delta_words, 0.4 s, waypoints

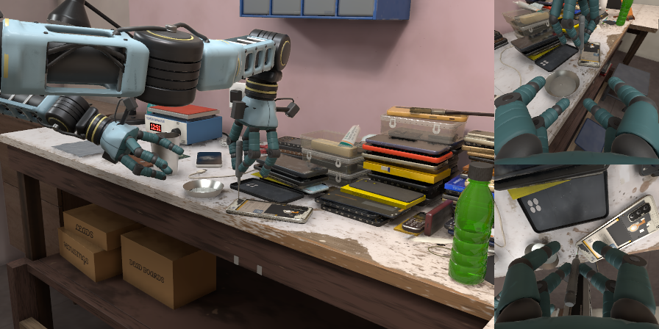R 6 284 995, -15 99 1, 51 9 -86, 44, tips 19 -30 131, 19 30 131, -19 9 129, -19 -14 131. L -157 293 1024, 89 42 -16, -17 0 -99, 87, tips 19 52 131, 19 -51 131, -19 -18 131, -19 18 131. Camera 1070, 0 27 96, 100 -1 0

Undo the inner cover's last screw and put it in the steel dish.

R left 6 down 2 away 7 ccw 27 open 1i500500500m500485493r500518492 L right 0 close 1t500500500i500500500m500500499r500500499
